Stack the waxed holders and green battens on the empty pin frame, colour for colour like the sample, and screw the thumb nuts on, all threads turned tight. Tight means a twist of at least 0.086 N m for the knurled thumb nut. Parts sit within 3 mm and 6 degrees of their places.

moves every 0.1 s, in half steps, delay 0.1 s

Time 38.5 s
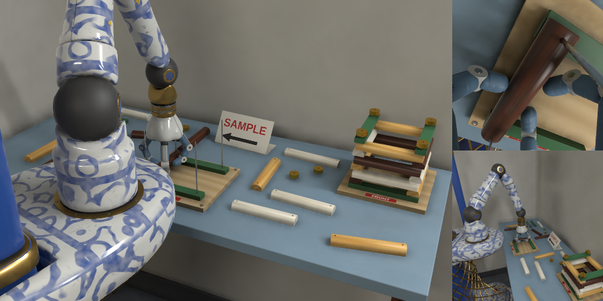C527 R462658537499600499589500455038t500469633i522514632m478514632e438522513

Rt500499500m495502501
Rt500501499i502501501
hold
hold
R500480500t500501500i499499499m501499499
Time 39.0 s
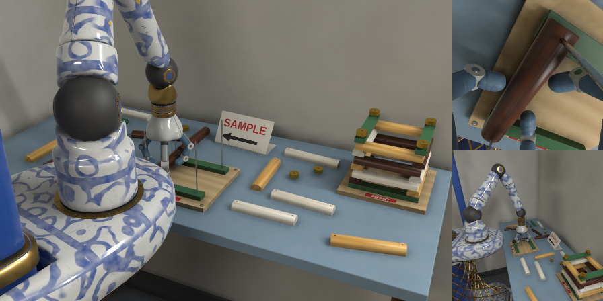C527 R462658537499600499589500455048t500467633i527516633m473516633e438521513

R500454500t500503499i496497498m504497498
R500424500t500501501i499499500m501499500
R500400500t500502499i497498499m503498499
R501386498t500501500i501500501m500500501
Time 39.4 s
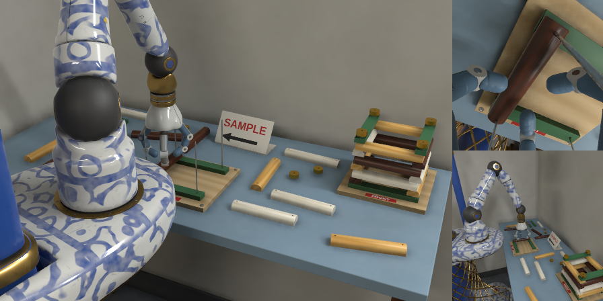C527 R462646537499600500589501455043t500469633i525515632m475514632e433513502

R506384494498502499500t500499500i499499500m501500500
R530398480498510499500t500503499i496498499m504498499
R556416464498520499500t500501500i501501501m499501501
R581450447498528499500
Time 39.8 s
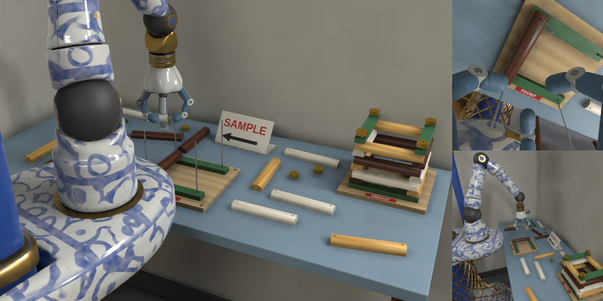C527 R466623534499600500587501451039t500471632i523513631m477513631e435503482

R597484437498534499500e524494485
R604498436498536499500
R602502433498536499500
R606506430499536497500
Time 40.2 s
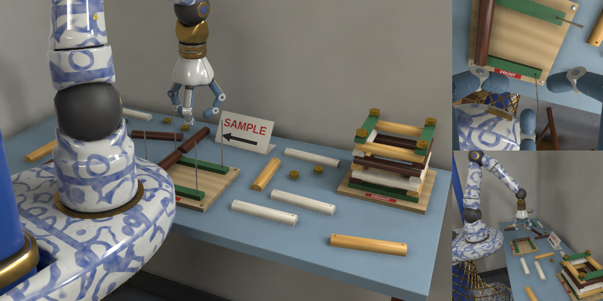C527 R486619521499600501573501431043t500471632i526515633m475515633e441503481

R605512432499536497500
R602522435499536497500
R599534436499536497500
R600538434499534497500
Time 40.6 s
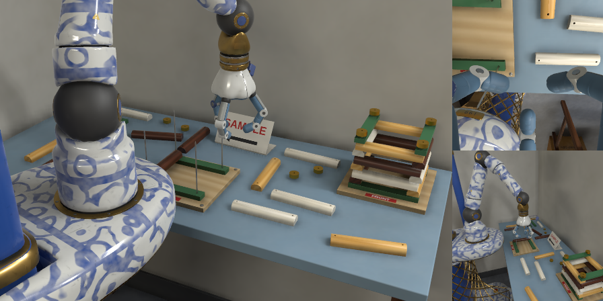C527 R508622506499600501552501415043t500471632i526515633m474515633e451507490

R600540434499534497500
R600540434499534497500
R599540436499534497500
R599540436501534498500
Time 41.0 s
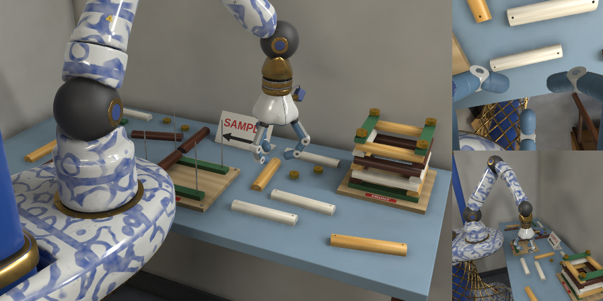C527 R529631492499600500529500404043t500471632i526515633m474515633e470517498

R600542434501534498500
R598540434501534498500
R599540436499534496500e588568496
R599542436499534496500e586572489
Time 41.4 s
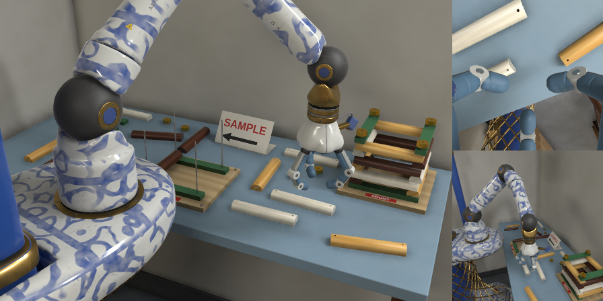C527 R549639478499600500505500400043t500471632i526515633m474515633e490530499

R597542436501534498500e586574476
R590544439501532498500
R578548448501528496500
R551550466501518496500
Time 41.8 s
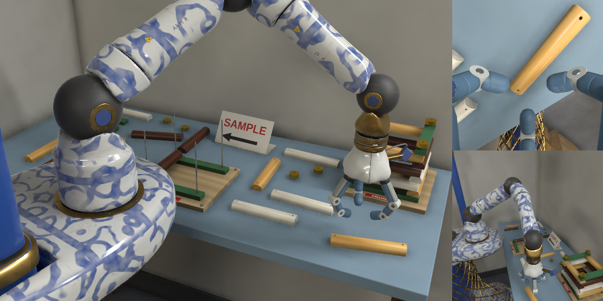C527 R567647466499600500483500401043t500471632i526515633m474515633e503542494

R524544485
R506526496
hold
hold
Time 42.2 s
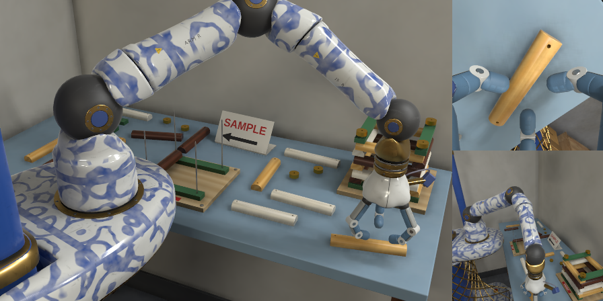C527 R574656462500600500476500403043t500471632i526515633m474515633e510551491

hold
hold
R494512500
R487522500
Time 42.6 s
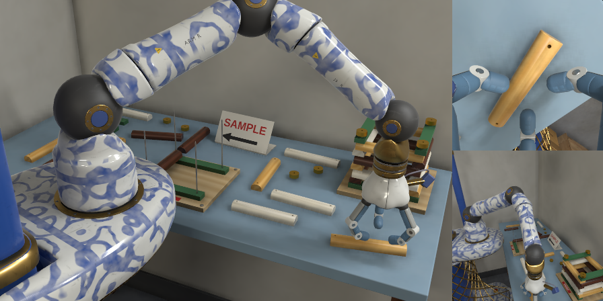C527 R574656462501600500476500403043t500471632i526515633m474515633e510551491

R484528499
R485530499
R491528501
R497522501
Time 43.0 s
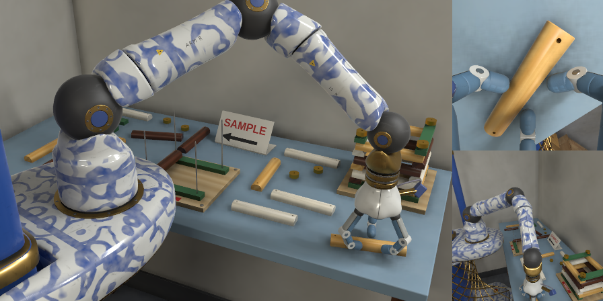C527 R570663462500600500476500403043t500471632i526515633m474515633e511553491

hold
R500502500
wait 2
Rt500505500i496497500m504497500
hold
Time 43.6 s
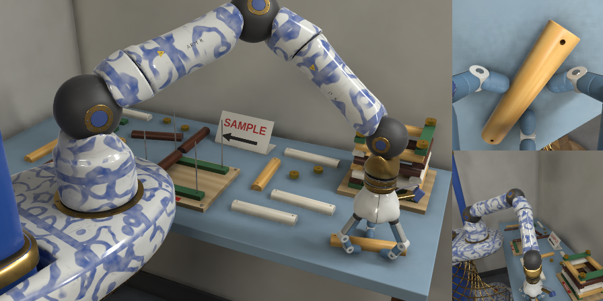C527 R570664462501600500476500403041t500472632i525515633m475515632e511553491

Rt500500501i496497500m504497500
Rt500499500i496497500m499500500
Ri498499500
Rt500503499i498499499m503498499
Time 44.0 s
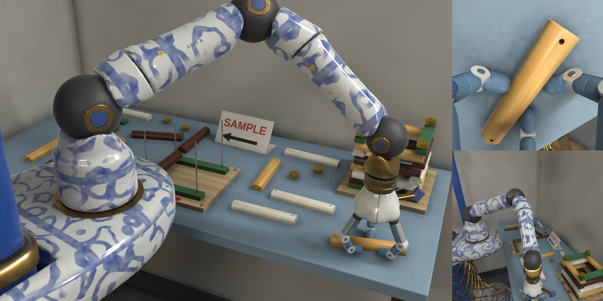C527 R571664462501600500476500403038t500472633i521513633m477514632e511553491

Rt500505497i496497497m506496497
Rt500505498
R498492499t500505498i496496498
R498476499m503496499
R497452501i498496499m502496499
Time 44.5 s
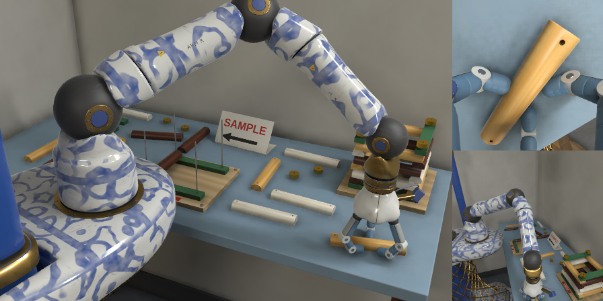C527 R570663462501600500476501403033t500473632i519513631m481513631e510552491

R494426506500496500500
R473420525500484500500e455442521
R443432551499468502500
R421446573497456501500
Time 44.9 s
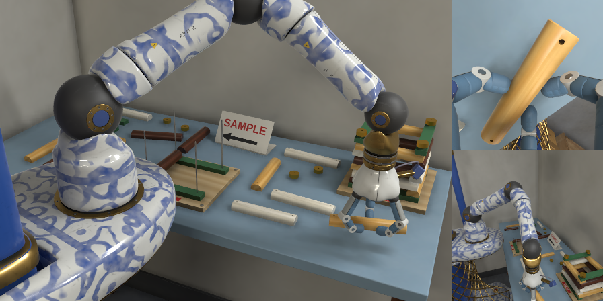C527 R568651464501600501481501402032t500473633i519513632m481513631e505543493

R413454578499452502500
R411458578499452502500
R410458580499450502500
R410458580499450502500i500495499m501495499
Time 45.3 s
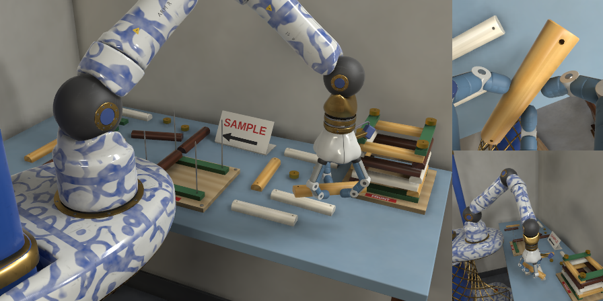C527 R551640480501600500514500401032t500473633i519513632m481513631e487528499

R410458580501450503500
R410458580499450502500
R410458580499450502500
R410458580499450502500
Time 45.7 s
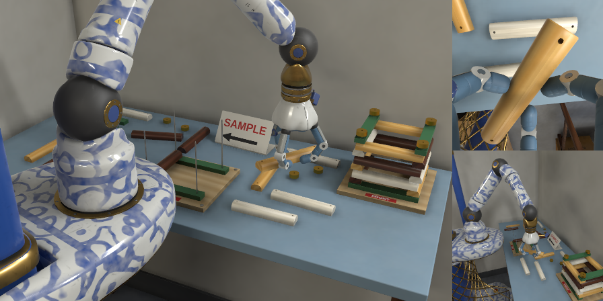C527 R529630499502600500553499415032t500472633i519512632m481512632e464513497

R410456580499450504500
R413462577499452502500m499495499e439476475
R416468575499452502500e446480478
R429478563499460502500
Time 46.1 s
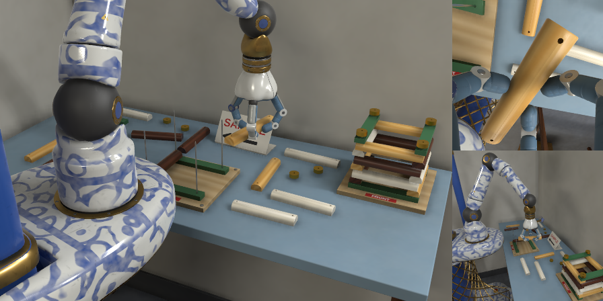C527 R511621516501600500579499439033t500472633i519512632m481512632e450507491

R452488543501472503500
R475496525501486503500
R487498513499492502500
R494500506
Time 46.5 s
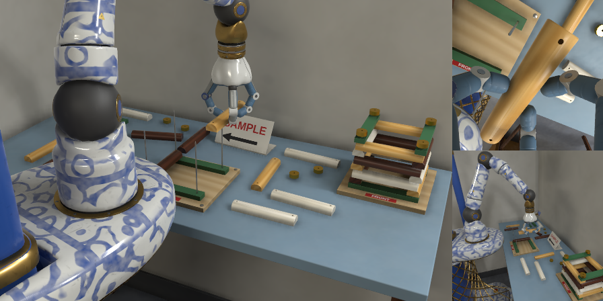C527 R502619525500600500589500455033t500472633i519512632m481512632e447506490

R497500503
R500500500502500501500
hold
hold
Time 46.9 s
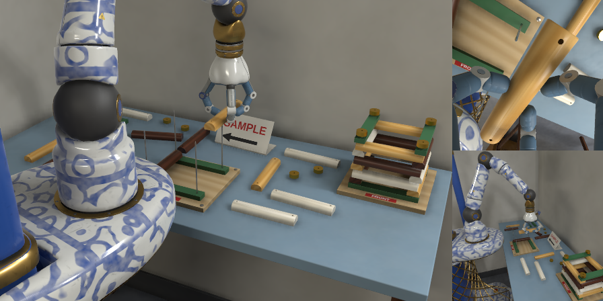C527 R501619525500600500590500456033t500472633i519512632m481512632e447506490

hold
R485504495
R468510489
R461514485
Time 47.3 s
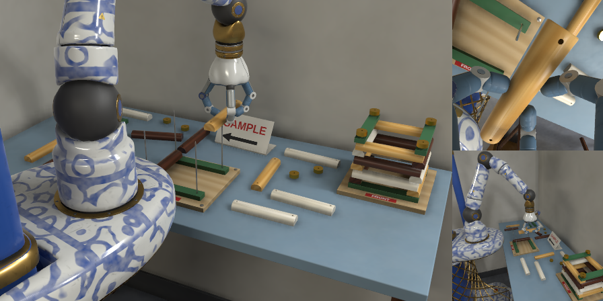C527 R500619525500600501590501456033t500472633i519512632m481512632e446506489

R463516485
R475518492
R491520497
R498518499
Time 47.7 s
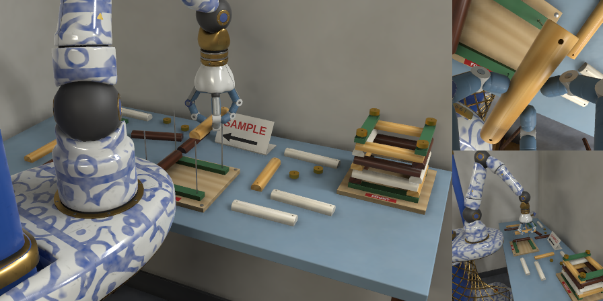C527 R492623522500600501590500456033t500472633i519512632m481512632e445505487

R500514500
hold
hold
R500500500
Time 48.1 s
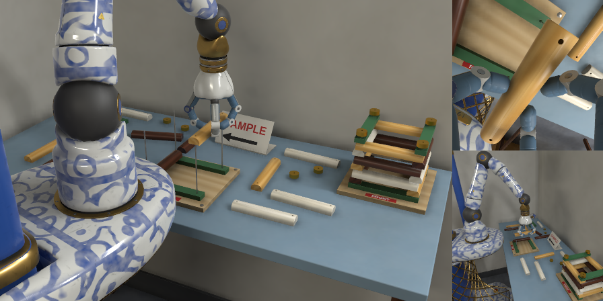C527 R492626522500600501590500456033t500472633i519512632m481512632e445506489

hold
R500504500
R500520500
R500540500
R500558500
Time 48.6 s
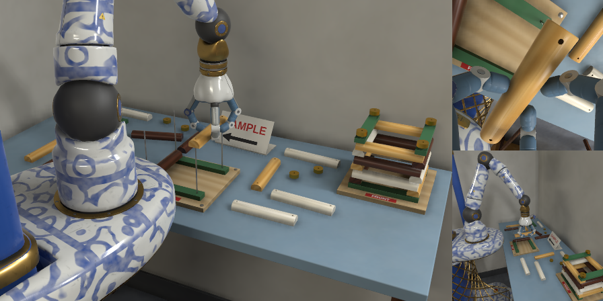C527 R492631522500600500590500456033t500472633i519512632m481512632e446507492

R500572500
R500578500
R500578500
R500574500
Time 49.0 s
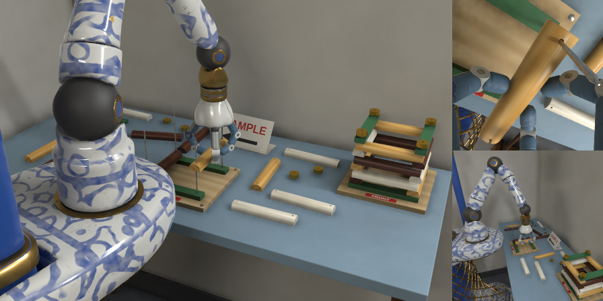C527 R492647522500600500590500456033t500472633i519512632m481512632e453515504

R500566500
R500546500
R501528498i500497499m500497499
R500512500t500502499i500499500m500499500
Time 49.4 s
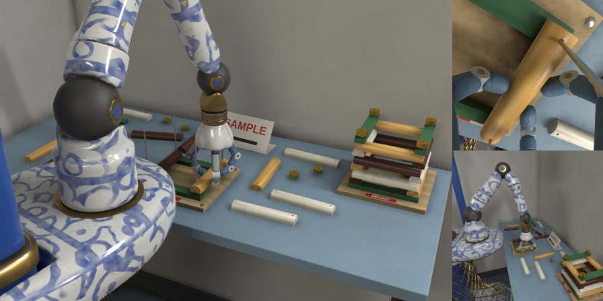C527 R492657522500600500590500456033t500472633i519512632m481512632e459521509

Rt500499500i501500500m499500500
Rt500499500i501501500m499501500
Rt500498500i502501500m498501500
Rt500497500i503501500m497501500
Rt500495501i507503500m493503500
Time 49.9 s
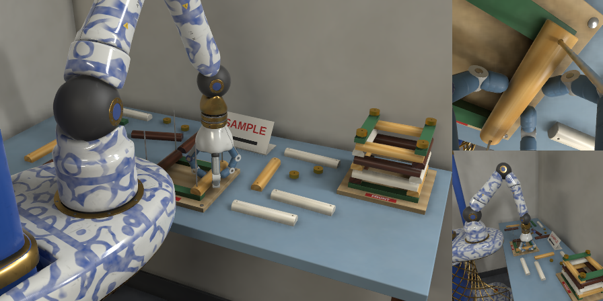C527 R492658522500600501590500456038t500469633i521513632m479513632e461521509

Rt500497501
Rt500500499i505502501m496502501
hold
hold
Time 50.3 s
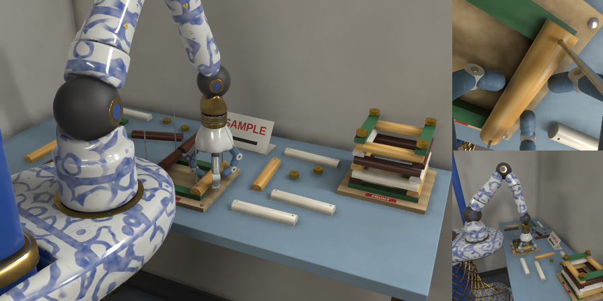C527 R492658522500600501590500456047t500468632i527516633m473516633e461521509

Rt500501500m499500500
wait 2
R500480500i499499500m501499500
R500456500t500503499i496498498m505497498
R498428499t500500501i499500500m501500500
R501406498t500502500i497498499m503499499
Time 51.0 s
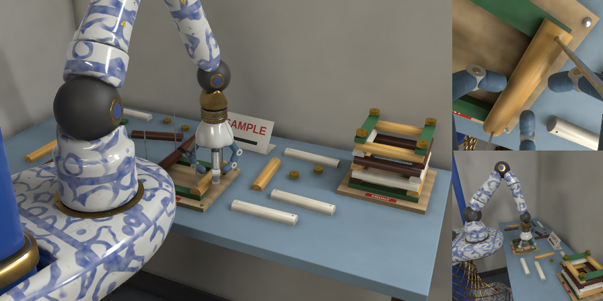C527 R492652522500600501590501456043t500469632i525515632m475514632e455516505

R501390498t500500501i501500501m499501501
R504386501498496499500i499499500m501499500
R523394514498482499500t500502499i496498499m504497499
R549410531498468499500t500501499i501501500m499500500e497490478
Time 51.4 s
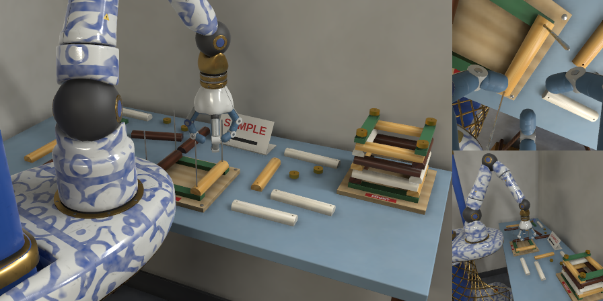C527 R493629523500600502591500458042t500469633i525514632m475514632e446506489

R577448549498450499500
R594482561498434499500
R601510563498430499500m499501501
R601524563500430500500
